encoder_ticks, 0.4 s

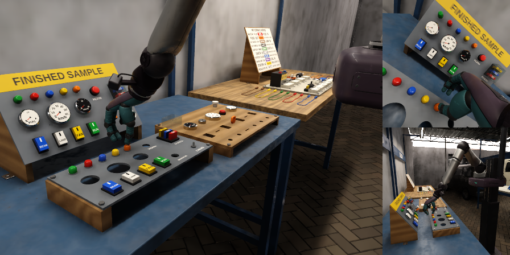R joints -31 65 -13 89 38 -7 -10, 616 187 45, -1 0 -100, 100 0 -1, 26, tips 15 25 124, 24 67 125, 6 67 125, -10 40 66, -21 39 59. Torso joints 867. Base. Camera 58 682 335, 53 -78 -33, -82 -57 4
1699,2785,1896,3056,2480,1968,1930,26,15,25,124,24,67,125,6,67,125,-10,40,66,-21,39,59,867,0,0,2048

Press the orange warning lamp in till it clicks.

1702,2756,1896,3082,2472,1962,1928,38,15,20,124,24,73,125,6,73,125,-10,40,66,-21,39,59,867,0,0,2048
